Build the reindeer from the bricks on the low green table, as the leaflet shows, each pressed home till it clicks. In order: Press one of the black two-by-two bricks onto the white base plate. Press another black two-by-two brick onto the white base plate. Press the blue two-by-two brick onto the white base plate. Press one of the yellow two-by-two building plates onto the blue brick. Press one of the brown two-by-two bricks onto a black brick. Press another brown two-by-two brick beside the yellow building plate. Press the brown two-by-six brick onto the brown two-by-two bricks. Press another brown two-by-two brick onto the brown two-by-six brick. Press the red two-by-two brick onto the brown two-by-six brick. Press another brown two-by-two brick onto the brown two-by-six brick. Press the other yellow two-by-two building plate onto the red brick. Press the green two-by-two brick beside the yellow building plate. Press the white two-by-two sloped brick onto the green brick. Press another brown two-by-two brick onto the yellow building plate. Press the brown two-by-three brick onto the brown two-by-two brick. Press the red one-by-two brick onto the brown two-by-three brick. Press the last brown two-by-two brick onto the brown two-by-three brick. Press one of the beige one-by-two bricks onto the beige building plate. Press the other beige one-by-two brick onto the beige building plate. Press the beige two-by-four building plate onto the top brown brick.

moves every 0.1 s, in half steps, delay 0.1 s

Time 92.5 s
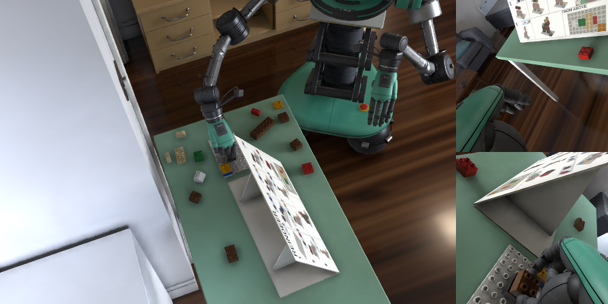C557 R470873488498600498541499409014t516527624i516567625m507545563r490543556l478542551e477833590 L589848508500600501528500596096t515512623i521394624m504394625r487393622l472396602e652860554

R498524501
R498528501
R498530501
hold
hold
R498516501e495498504
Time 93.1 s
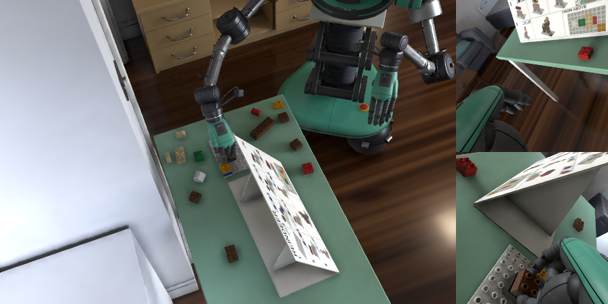C557 R470873488498600497541498409014t516527624i516567625m507545563r490543556l478542551e478833590 L590848508499600500528500596096t515512623i521394624m504394625r487393622l472396602e652860554

R498504501
R500498500
R500492500
hold
hold
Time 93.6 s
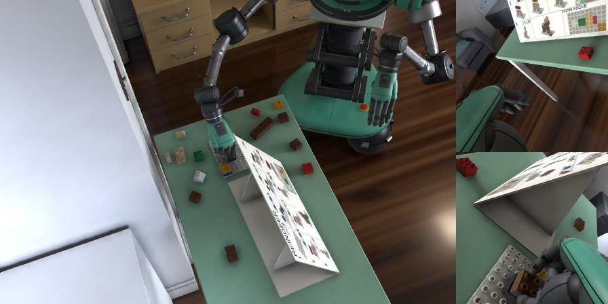C557 R470873488498600499541500409014t516527624i516567625m507545563r490543556l478542551e477832591 L589849508500600501528499596096t515512623i521394624m504394625r487393622l472396602e652861553

hold
hold
R501500502499508498500
R501500502497514497500
R500504503497512497500
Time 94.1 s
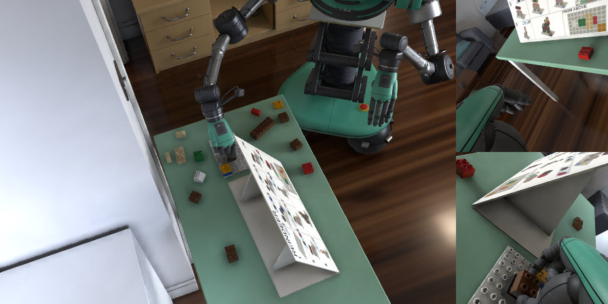C557 R470872488498600498538499407014t516527624i516567625m507545563r490543556l478542551e476832591 L589848508500600501528500596096t515512623i521394624m504394625r487393622l472396602e652860553

R500508500
R500514500
R500518500
R500522503
R498526501
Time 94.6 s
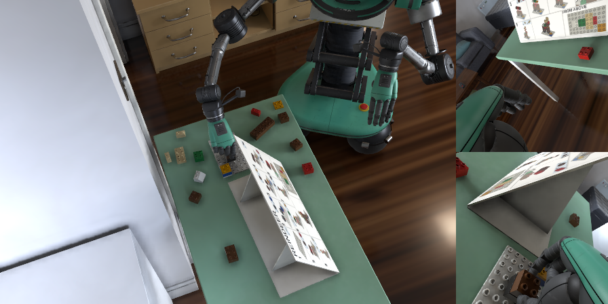C557 R470874488499600497534497406014t516527624i516567625m507545563r490543556l478542551e475834593 L590848508499600500528500596096t515512623i521394624m504394625r487393622l472396602e652860554

R500524500
hold
hold
R498514501t503530489i504470488
R498508501t501511497i501489497
R501504502t500499500i499500500
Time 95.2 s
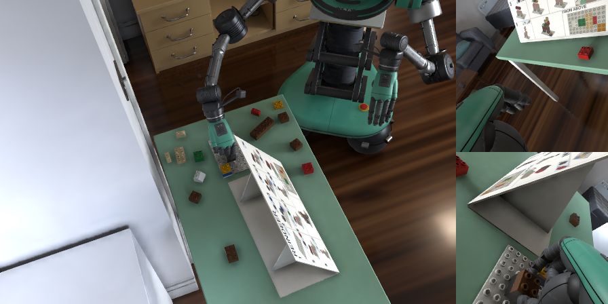C557 R470874488499600496534497406014t516527624i517567625m507545563r490543556l478542551e476834593 L590848508499600501528500596096t515512623i521394624m504394625r487393622l472396602e652860554

R501500502t498499500i498501500
Rt499499500i499502500
R500496500t499499500i499502500
R501480502500498500500t499494500i499505500m500500502r500499501l500499501
R505464506500496500500t499490500i499509500m500499506r500499502l500500503
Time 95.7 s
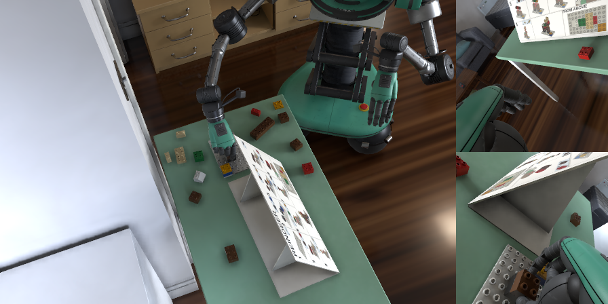C557 R471874488499600497535498406018t516524624i516570625m507545563r490543556l478542551e475834593 L589848508500600501528500596096t515512623i521394624m504394625r487393622l472396602e652860553

R525460526500488500500t500493500i500506500r500498506l501498505
R549472548502478499500i500502500m499500506r500499504l500499503
R566486567503472500500m499500506r500499506
R574492574502470499500r500499505l501499503e468510554
R576498577503468497500r500499503e470506554
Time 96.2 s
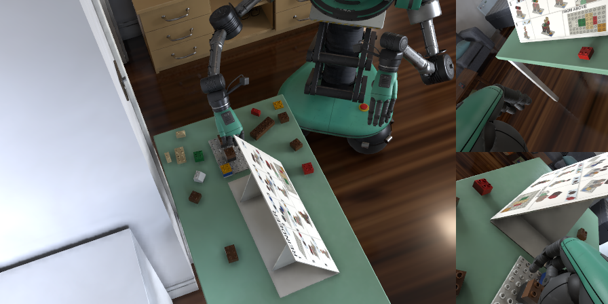C557 R479867496499600498547498412030t515516624i515577625m506544571r490541562l478540556e471834599 L589848508500600501528500596096t515512623i521394624m504394625r487393622l472396602e652860554

R576502577504468499500r500500502
R571510571504472499500t500501500l500500502
R559514560502476499500
R540522540502482499500m500500501
R522526523502488499500
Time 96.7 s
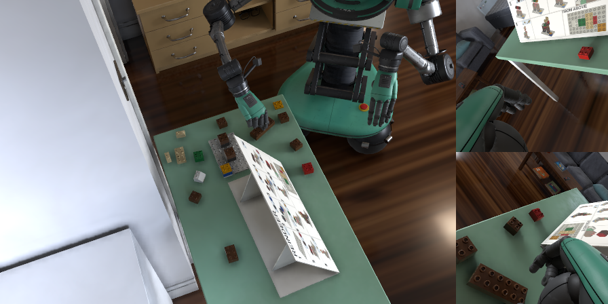C557 R497868514499600499567500426029t515516624i515577625m506544574r490540566l479539560e465836611 L589848508500600501528499596096t515512623i521394624m504394625r487393622l472396602e652860554

R511520509
R503508503502498499500
hold
hold
R499524498t500502500i500497500
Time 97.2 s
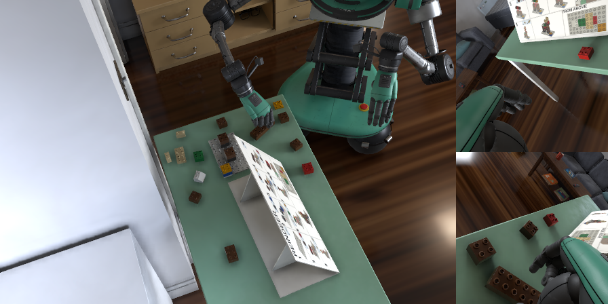C557 R499872517500600500571500429029t515517624i515577625m506544574r490540566l479539560e465838613 L589848508500600501528500596096t515512623i521394624m504394625r487393622l472396602e652860554

R496546495500498500500t500505500i500495500
R497548497i500495500
R499528498t500504500i500495500
R500512500t500503500i500495500
Rt500503500i500495500
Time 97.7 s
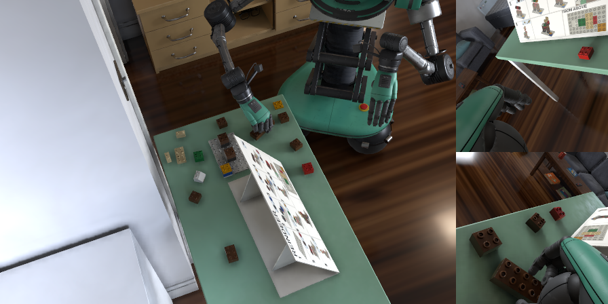C557 R499880516500600500572500430021t515521624i516572626m506543574r490540566l479539560e466841613 L589849508500600501528499596096t515512623i521394624m504394625r487393622l472396602e652860554

Rt499503500i499495500
Rt500504500i500495500
Rt500506499i500492498m500500499
Rt502522494i503478492m500500497r500500497l500500498
Rt504536486i506465484l501500497
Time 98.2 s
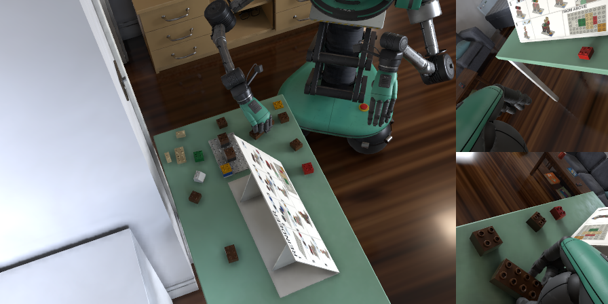C557 R499880516500600500572500430016t515524624i515566626m506543574r490540566l479539560e466841613 L589848508500600501528500596096t515512623i521394624m504394625r487393622l472396602e652860554

Rt504540482i507463481m500500497r500500497
Rt505541482i508462481m500500497r500500497l501501497
Ri507461480m500500497r500500497
R501496502m500500497r500500497l500500498
R500484500500504500500m500500497r500500497l500500498
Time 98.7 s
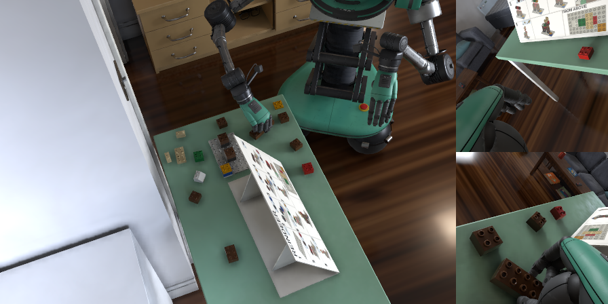C557 R499881516500600500572500430014t515526624i515566625m506544569r490540561l479540555e466841613 L589848508500600501528500596096t515512623i521394624m504394625r487393622l472396602e652860554

R500470500500508500500
R499466498500518500500m500500497r500501497l500501498
R495470497500528500500
R490472495500536500500
R488474492500538500500m500501498r499501499l500501499e489482509
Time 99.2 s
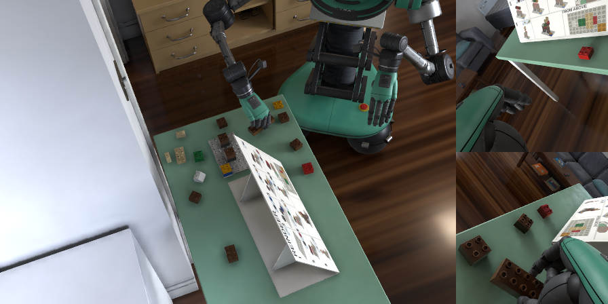C557 R498874516500600500560500420014t515526624i515566625m506544565r490541557l479541552e464839614 L589848508500600501528500596096t515512623i521394624m504394625r487393622l472396602e652860554

R485476492500540500500
R482478489500540500500
R481482487500540500500r500501499
R479484484500540500500
R477486485500540500500
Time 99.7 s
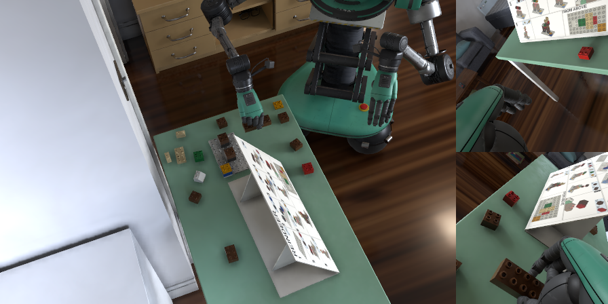C557 R494869513500600500529500404014t515526624i515566625m506545563r490542556l478541551e463836615 L589848508500600501528500596096t515512623i521394624m504394625r487393622l472396602e652860553

R477486485500540500500
R477488485500540500500
R479488484500540500500
R476490484500540503500
R476490484500542503500
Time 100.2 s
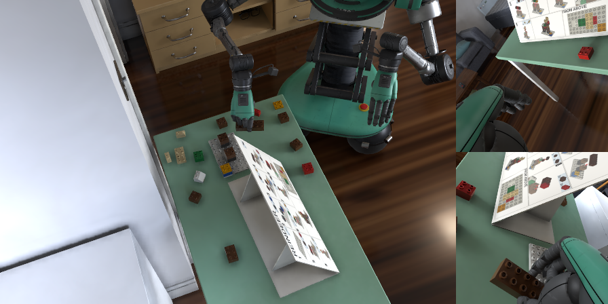C557 R488866509501600500494500400014t515526624i515566625m506545563r490543556l478542551e463835613 L589848508500600501528500596096t515512623i521394624m504394625r487393622l472396602e652860553

R476492484500542500500
R477492483500540500500
R476492484500540500500
R476494484500540500500e512492474
R476494484500540500500
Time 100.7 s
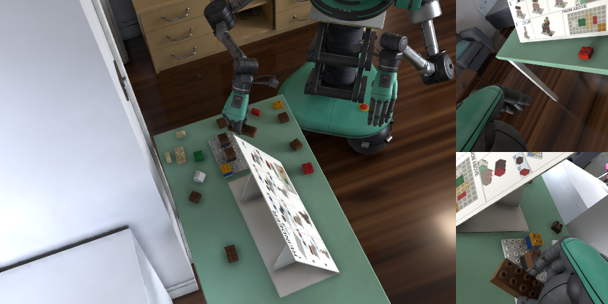C557 R482864505501600500458500409014t515526624i515566625m506545563r490543556l478542551e466835607 L589848508500600501528500596096t515512623i521394624m504394625r487393622l472396602e652860553

R476492484500540503500
R476494484501540502500
R476494484500540500500
R476496484500540500500
R476496484498540501500
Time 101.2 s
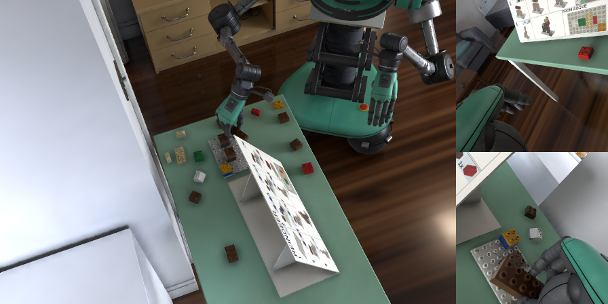C557 R475862500501600500429500429014t515526624i515566625m506545563r490543556l478542551e470834600 L589849508500600501528499596096t515512623i521394624m504394625r487393622l472396602e652860554

R474496482500540503500
R476498484501540502500
R477502485500536500500
R482506489500530500500
R489512494500522500500
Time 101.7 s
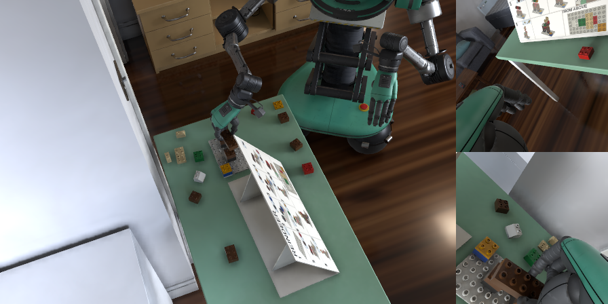C557 R470862497500600500411500454014t515526624i515566625m506545563r490543556l478542551e477832591 L589848508500600501528500596096t515512623i521394624m504394625r487393622l472396602e652860554

R495516497498516501500
hold
R498504501
R500500500501500502500
hold
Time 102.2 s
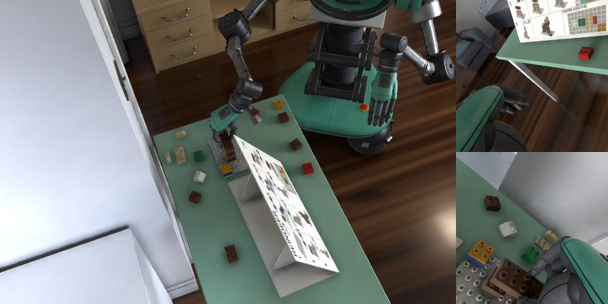C557 R468865496500600499406500466014t515526624i515566625m506545563r490543556l478542551e479833588 L589848508500600501528499596096t515512623i521394624m504394625r487393622l472396602e652860554

hold
R501508502499498498500
R503516503499496498500
R500518503
R498514501
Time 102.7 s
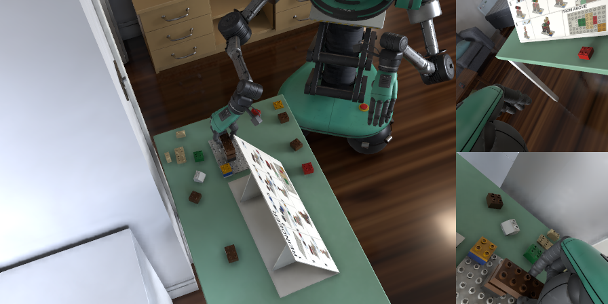C557 R468867496500600500407500464014t515526624i515566625m506545563r490543556l478542551e479834589 L589848508500600501528499596096t515512623i521394624m504394625r487393622l472396602e652860554

R498516501
R501520502e497502503
R501526502
R500532500
R500532500
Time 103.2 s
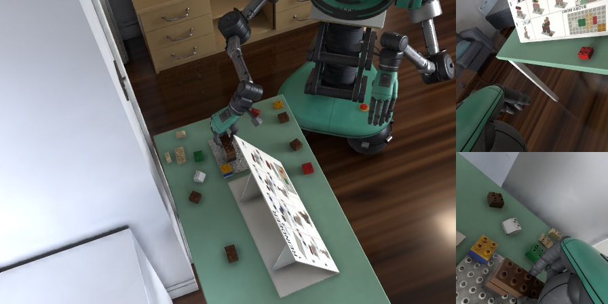C557 R468869496500600498407499464014t515526624i515566625m506545563r490543556l478542551e479834589 L590848508499600500528500596096t515512623i521394624m504394625r487393622l472396602e652860554

hold
hold
R500518500t503530489i506469487
R500510500t501511497i502489497
R501504502t500499500i500501500
R501500502t500499500i500501500
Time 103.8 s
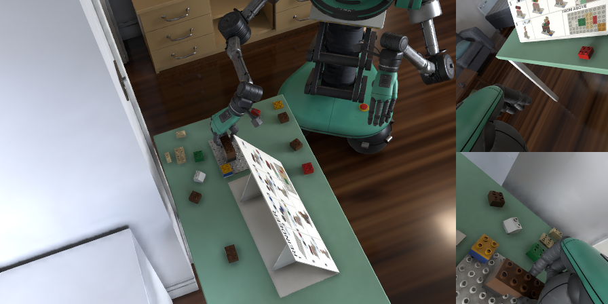C557 R468869496500600499407500464015t515525624i515567625m506545563r490543556l478542551e479834589 L590849508500600501528500596096t515512623i521394624m504394625r487393622l472396602e652861554

Rt500499500i500501500
R501494502t500498500i500501500
R500478503t500495500i500505500m500500502r500499501l500499501
R498462510t500491500i500510500m500499506r500497503l500499504
R494460539500498500500t500494500i500508500m500500506r500498506l500499503
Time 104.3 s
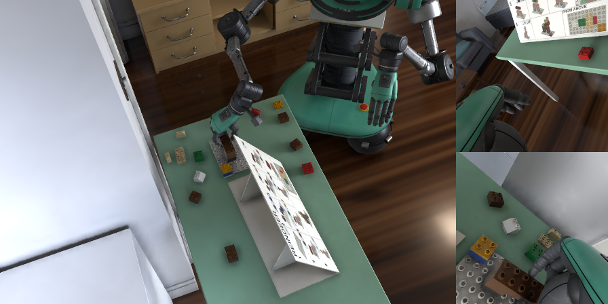C557 R468868496500600500407500464021t515522624i515570625m506545563r490542556l478541551e479834589 L589848508500600501528500596096t515512623i521394624m504394625r487393622l472396602e652860553

R489470573i500503500m500500506l501498503
R483488599500498500500m500500505r500500503l501498503e438504585
R482502608m500499504r500500502l501499503
R484522598502498499500r500500502
R488538579m500500502r500500502l501500502
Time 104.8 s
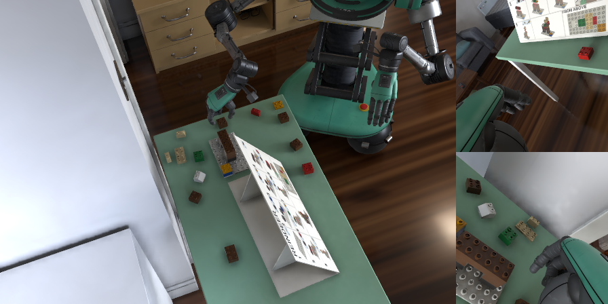C557 R465863517500600499407499463030t515516624i515577625m506543573r490540563l479539557e467834605 L589848508500600501528500596096t515512623i521394624m504394625r487393622l472396602e652860554

R494546545503498500500m500500501r500500502l500500502
R497544521r500500502
R500528506
hold
hold
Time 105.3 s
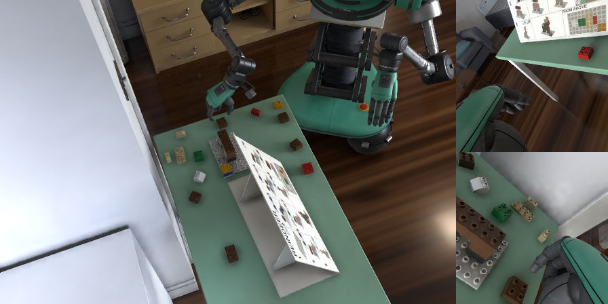C557 R464872525500600500408500462029t515516624i515577625m506543574r490540566l478539559e463836616 L589848508500600501528499596096t515512623i521394624m504394625r487393622l472396602e652860554

hold
R500524500t500505501i500495500
R502546499
R503548500t500505500i500494500
R500530500t500505500i500494500
Rt500505500i500494500
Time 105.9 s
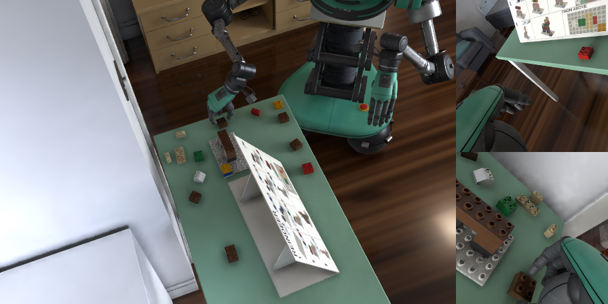C557 R464879525500600500408500462022t515521625i515572626m506543574r490540566l478539559e463838617 L589849508500600501528499596096t515512623i521394624m504394625r487393622l472396602e652860554

Rt500504500i500494500
R501500502t500502500i500499500
Rt501515496i502485496m500500499r500501499l501501499
Rt503531489i505470488m500500497r500500497l501501498
Rt505540482i508460480l501500497
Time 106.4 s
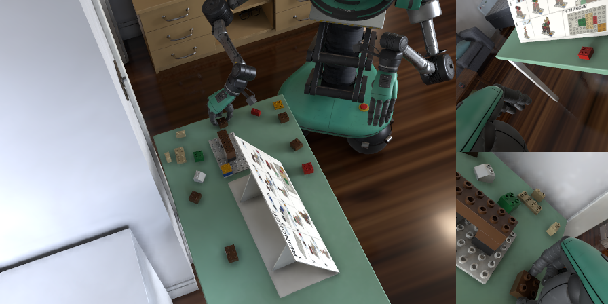C557 R464881525500600500408500462015t515526624i515567626m506543573r490540565l479539559e463839617 L589848508500600501528500596096t515512623i521394624m504394625r487393622l472396602e652860554

Rm500500497r500500497l501500497
Rt505539482i507460479m500500497r500500497
Rm500500497r500500497l500500498
Rm500500497r500500497l500500498
R500496500
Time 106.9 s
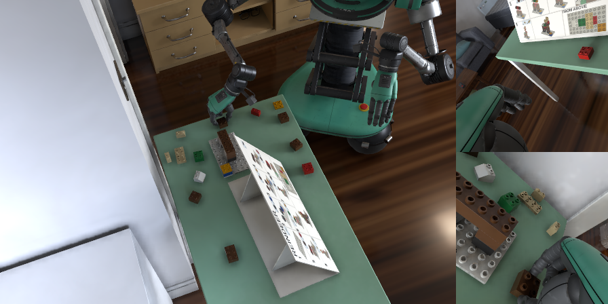C557 R464881525500600500408500462013t515528624i515567625m506543568r490540560l479539555e463839617 L589848508500600501528500596096t515512623i521394624m504394625r487393622l472396602e652860554

R500480500m500500497r500501497l500501498
R500460497e496484493
R503438485m500500497l500501498e500478479
R504426468500502500500
R506426445m500501498r499501499l500501499
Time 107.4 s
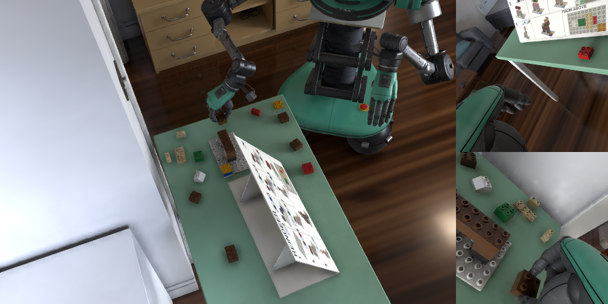C557 R464872523500600500408500462013t515528624i515567625m507544564r490541557l479541552e463837615 L589848508500600501528500596096t515512623i521394624m504394625r487393622l472396602e652860553

R507434428500504500500
R507448423500504500500
R508464430m500501500r500502499
R505490451
R502510472498502501500
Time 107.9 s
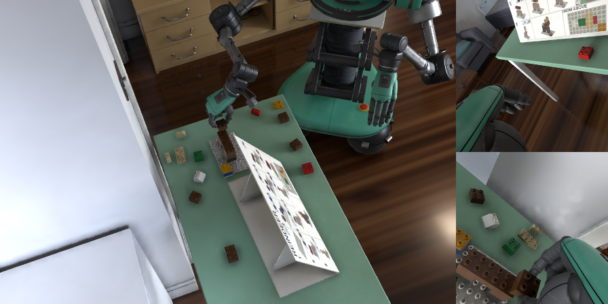C557 R466858506500600501407501464014t515528624i515567625m507545563r490543556l478541551e471832597 L589849508500600501528499596096t515512623i521394624m504394625r487393622l472396602e652860554

R501514489
hold
hold
hold
R500510503498498501500
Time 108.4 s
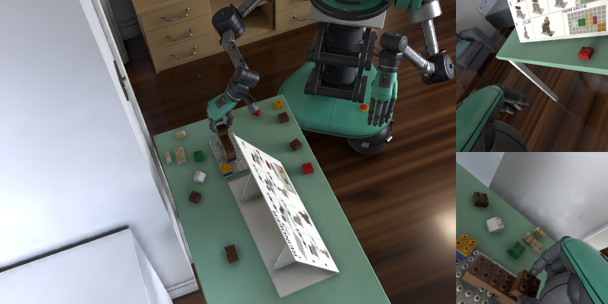C557 R466860503500600500406500465014t515528624i515567625m507545563r490543556l478541551e474832594 L589848508500600501528500596096t515512623i521394624m504394625r487393622l472396602e652860554

R501520504497496503500
R501520504497496503500
R501514502
R500514500
R500516500
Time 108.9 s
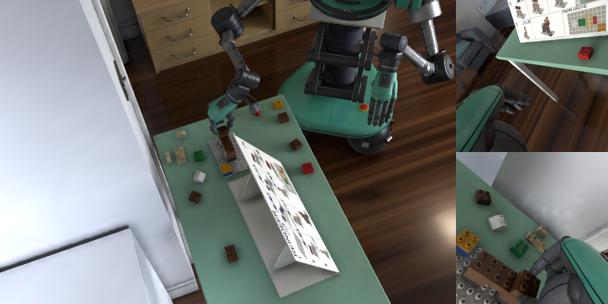C557 R466864504498600498407498463014t515528624i515567625m507545563r490543556l478541551e473834596 L589848508500600501528500596096t515512623i521394624m504394625r487393622l472396602e652860554

R500524500
R500526500
R500524500
Rt504538483
hold
hold
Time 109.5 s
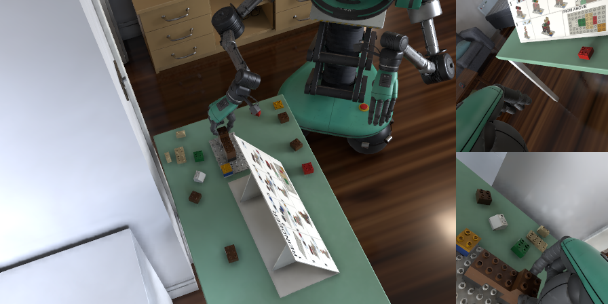C557 R466865504498600497407497463013t515528624i515568625m507545563r490543556l478541551e473835597 L590848508499600501528500596096t515512623i521394624m504394625r487393622l472396602e652860554

R500514500t502520494i504478493
R500506500t501500500i500499500e497494500
R500504500t500499500i500501500
R500500500t500499500i500501500
Rt500499500i500501500
R501492502t500498500i500502500
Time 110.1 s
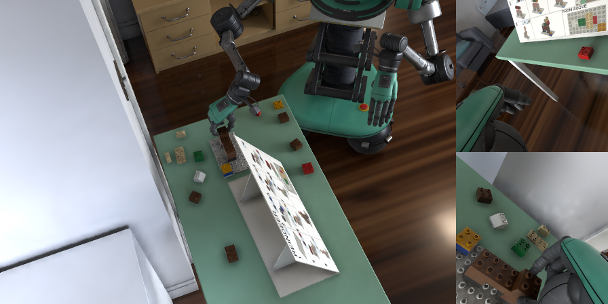C557 R466865504498600498407498463018t515525624i515570625m507545563r490543556l478541551e473834596 L589849508500600501528499596096t515512623i521394624m504394625r487393622l472396602e652861553

R503478500t500491500i500508500m500499504r500498504l500499502
R506460498t500491500i501509500m500499506r500499503l501498505
R525448489496502498500t500494500i501505500m500500506r500498507l500499504
R548446482495504497500i500499500m500500506
R576462472492504497500i500498500m500499505r500500503l500500502
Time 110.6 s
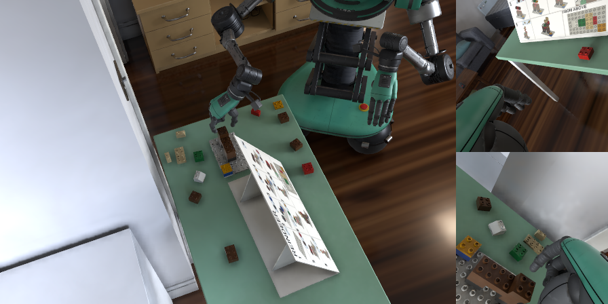C557 R469857502499600497407498464030t515517624i515579626m507544569r490541562l478540555e473832595 L589848508500600501528500596096t515512623i521394624m504394625r487393622l472396602e652860553

R591480464492504497500r500500502
R600496459492504497500m500500502r500500502e549496453
R600502459493504495500l500500502e553496452
R602504460492504497500r500500502e557498453
R601508461492504497500e562502455
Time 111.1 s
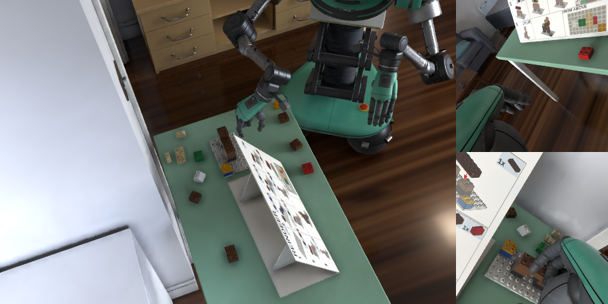C557 R493853493502599490406499467029t515516624i515577626m507544574r490541565l478540558e484831584 L589848508500600501528500596096t515512623i521394624m504394625r487393622l472396602e652860554

R601504461492504497500l501500501e566498457
R601504461492504497500e571494460
R601506461492504497500l501499501e575494462
R601508461490504495500e579492466
R596524462490504495500e579498472
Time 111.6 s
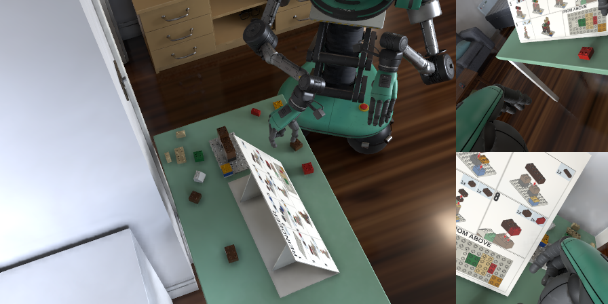C557 R519855482504598483404499471029t515516624i515577626m507544574r490541566l479539560e501830573 L589848508500600501528500596096t515512623i521394624m504394625r487393622l472396602e652860554

R588538464490504498500
R566558475492504497500
R542564485492504497500
R519560494
R507546499
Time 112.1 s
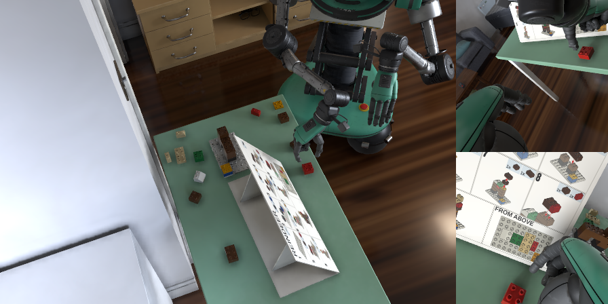C557 R536867475506597476403500475029t515516624i515577626m507544574r490541566l479539560e518832569 L590849508500600501528499596096t515512623i521394624m504394625r487393622l472396602e652860554

R501524502497500500500
R500508500
hold
hold
R497524500502502499500t500503500i500497500
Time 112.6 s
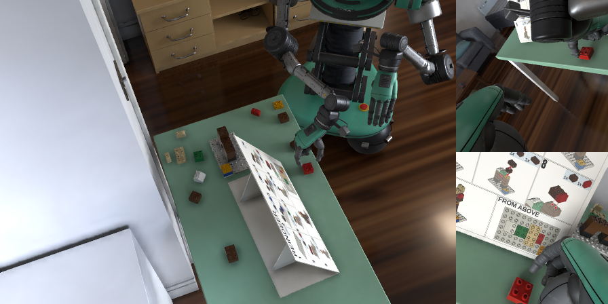C557 R536872475506596475403500475029t515516624i515577626m507544574r490541566l479539560e519835569 L589848508500600501528500596096t515512623i521394624m504394625r487393622l472396602e652860554

R496546498t500505500i500495500e503506500
R496548498i500494500e500504500
R499526498t500504500i500494500e497500500
R501510502t500503500i500494500e498500501
R501502502t500503500i500494500
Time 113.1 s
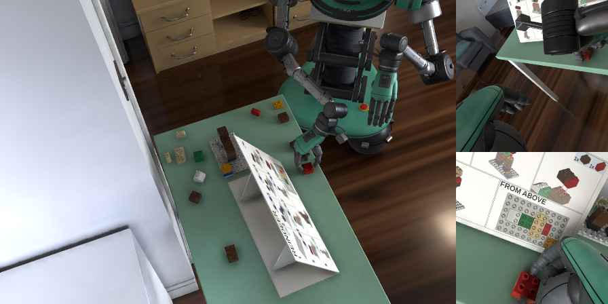C557 R536880474507597475403500476020t515522624i515570626m507544574r490541566l479539560e519836569 L589849508500600501528499596096t515512623i521394624m504394625r487393622l472396602e652860554

Rt500504500i500494500
Rt500501500i500498499
R500500500t501516496i502484495m500500499r500500498l500501498
Rt503531489i505470487m500500497r500500497l500500497
Rt504540482i507462480r500500497l501500497
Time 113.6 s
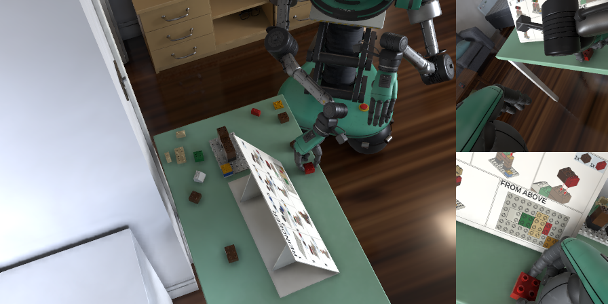C557 R536880474507597475403500476017t515523624i515566625m507544574r490541566l479539559e519836569 L589849508500600501528499596096t515512623i521394624m504394625r487393622l472396602e652860554

Rt504539483m500500497r500500497l501500497
Rt504539483i507461479m500500497r500500497
Rm500500497r500500497l500500498
R498496501m500500497r500500497l500500498
R497480503
